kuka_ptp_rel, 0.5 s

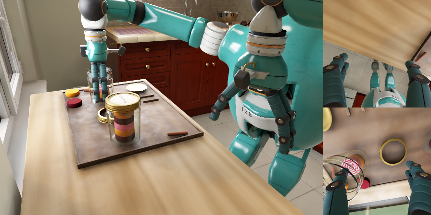R joints 114 92 -75 99 104 -95 -26, 506 -372 88, 1 -1 -100, 51 86 0, 126, tips 0 -75 146, 12 74 147, -12 74 146. L joints 127 59 -70 105 -71 98 -13, 462 91 130, 0 0 -100, 0 -100 0, 126, tips 0 75 145, 12 -74 147, -12 -74 147. Torso joints 371. Base. Camera 857 243 363, -64 -63 -45, -71 71 2

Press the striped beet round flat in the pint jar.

R: PTP_REL {A1 -2.77, A2 4.94, A3 2.99, A4 7.98, A5 1.15, A6 0.70, A7 -25.91}
